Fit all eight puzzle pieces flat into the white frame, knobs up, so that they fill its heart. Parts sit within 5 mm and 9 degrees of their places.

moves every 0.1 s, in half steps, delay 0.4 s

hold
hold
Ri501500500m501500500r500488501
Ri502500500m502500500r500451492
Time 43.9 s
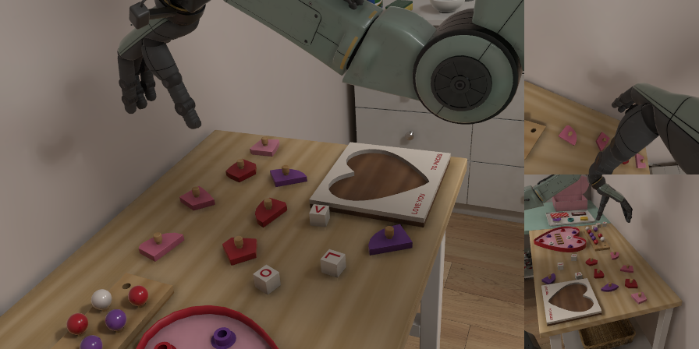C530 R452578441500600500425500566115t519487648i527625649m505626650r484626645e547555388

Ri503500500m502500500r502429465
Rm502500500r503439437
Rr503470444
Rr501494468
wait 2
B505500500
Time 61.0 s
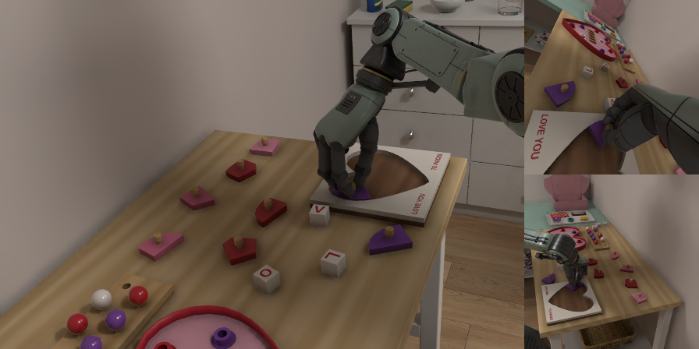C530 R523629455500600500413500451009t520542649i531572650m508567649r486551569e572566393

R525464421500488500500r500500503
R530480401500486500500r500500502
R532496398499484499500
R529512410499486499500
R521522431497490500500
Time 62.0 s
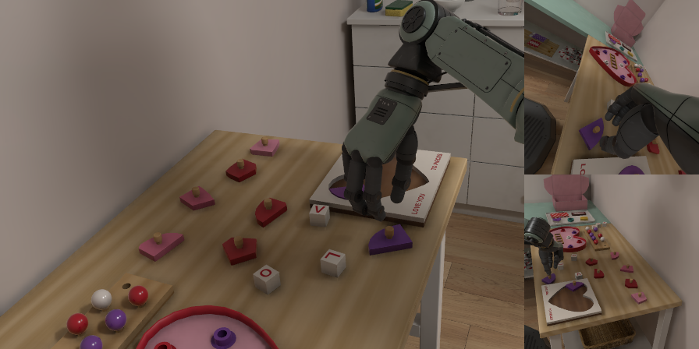C530 R533623425500600500421500438032t520531649i531582650m509582650r486548580e580567366

hold
R499510499t500502500i500498500m500497500
R498522496t500505500i500495500m500494500
R500524497
R500520500t500505500i500495500m500494500
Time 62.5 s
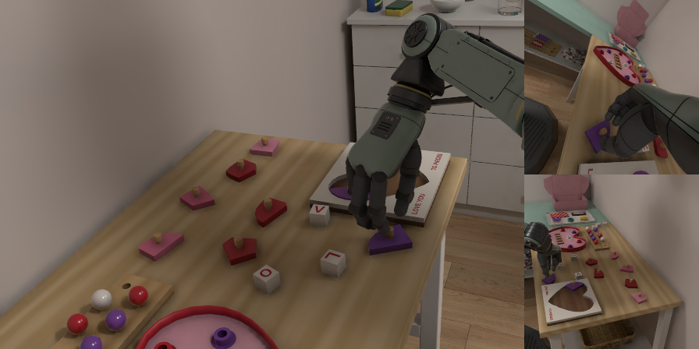C530 R533625424500600500422500438032t520531649i531582650m509582650r486548580e581567366

R500512500t500504500i500495500m500494500
R500506500t500504500i500495500m500494500
Rt500504500i499495500m500494499
Rt499504500i499495500m500494499
Rt499504500i500495500m500494500
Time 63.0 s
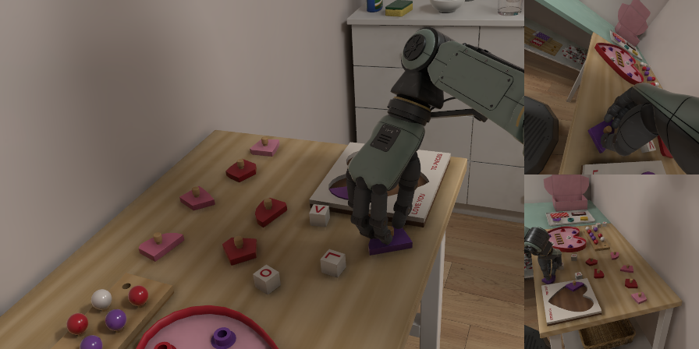C530 R533631424500600500422500438019t520537649i531575650m509574650r486548580e581567366

Rt500505500i500495500m500495500
Rt500501500i500495500m499500500
Ri500494500
Rt500505499i500498499m500497499
Rt501508497i499498498m500495498r500500497
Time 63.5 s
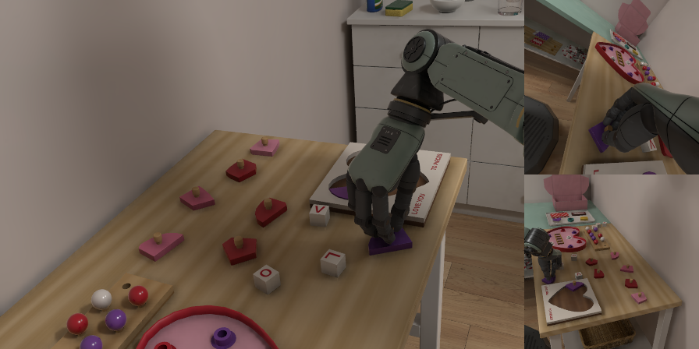C530 R533631424500600500422500438006t519541649i531568650m509566650r486548580e581567366

R500496500t501506498i499500499m500496499r500500496
R500478503t501506498i499499499
R500456508500504500500i499497499r500500497
R503444535500520500500t500506499r500500497
R507444568500536500500r500500497
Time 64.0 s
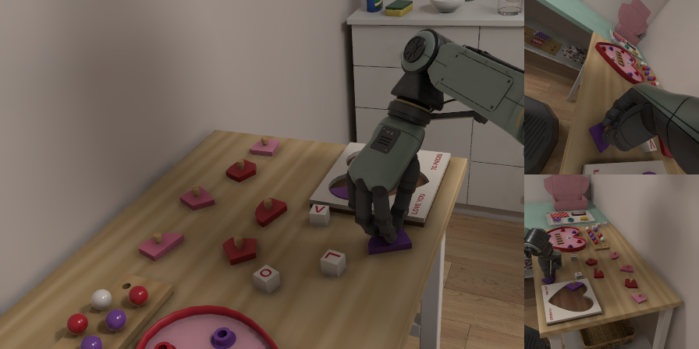C530 R533631424500600500422500438004t520543648i531567650m508565650r486548577e581567365

R510460594500548500500t500507498i499496499m500496498r500501497
R510478606500556500500t500508498r500501497
R511490608500560500500m500495498r500501497
R512498610501560499500r500501497
R511500611501560499500
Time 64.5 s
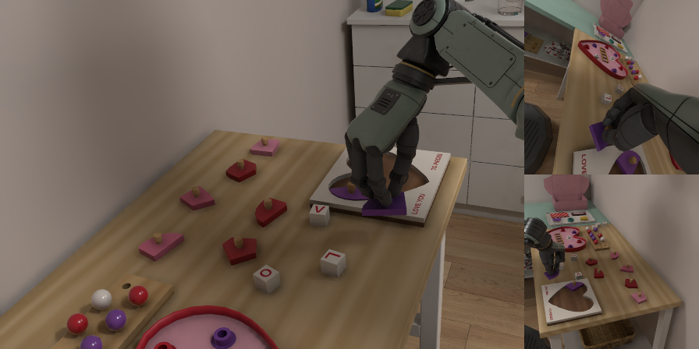C530 R534618437500600500409500460004t520543649i531567650m508565650r486549573e578567371

R511500608501560499500
R510504603503556500500t499508497r500502499
R508510590503548500500
R507518570503538500500
R504528549503528500500
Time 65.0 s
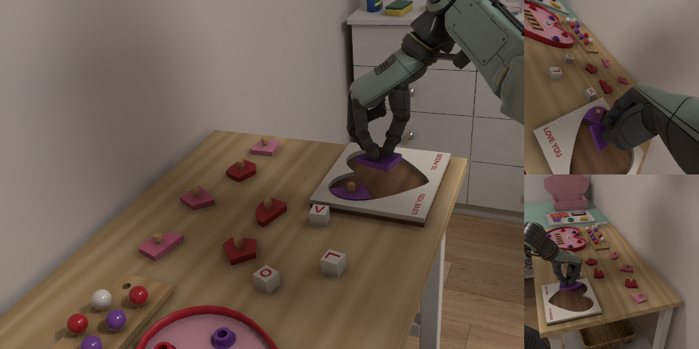C530 R538616468500600499401500516004t520543649i531567650m508565650r486550569e576567384

R501532525504516498500
R500530506
R500520497
Rt499505499i500497499m499497499
Rr500499501
